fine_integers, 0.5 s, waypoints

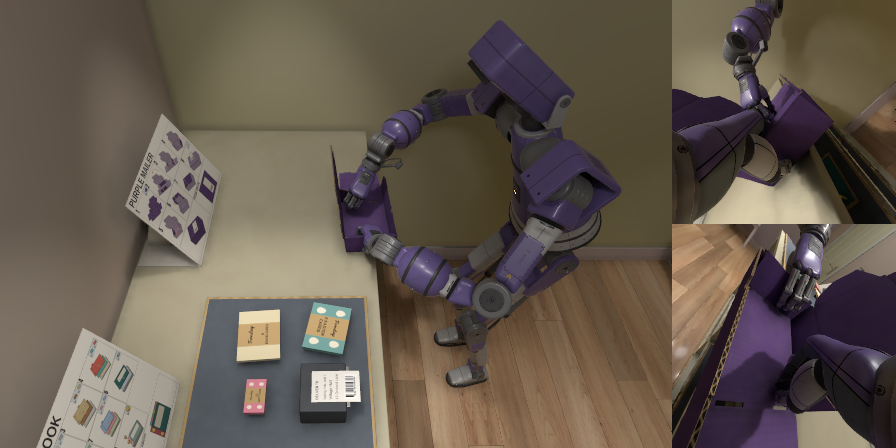R 486 -189 856, 28 -16 -95, 48 88 -1, 2, tips 13 36 123, 20 51 122, 4 56 125, -13 53 122. L 486 14 862, 29 -22 -93, 12 97 -20, 16, tips 16 -47 121, 21 -78 125, 4 -77 125, -12 -76 122. Base. Camera 716 965 2048, -10 -67 -74, -99 13 1
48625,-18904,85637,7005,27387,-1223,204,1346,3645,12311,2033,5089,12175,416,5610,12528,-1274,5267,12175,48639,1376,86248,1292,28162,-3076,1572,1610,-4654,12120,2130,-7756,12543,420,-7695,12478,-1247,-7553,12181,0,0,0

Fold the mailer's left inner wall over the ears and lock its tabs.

48687,-19500,83841,7008,27458,-1456,893,1552,3351,12409,2140,5879,12477,418,5602,12530,-1296,5309,12190,48929,1057,86287,1109,28773,-1955,395,1495,-4455,12186,2126,-7059,12458,433,-7510,12390,-1260,-7247,12067,-4,0,0
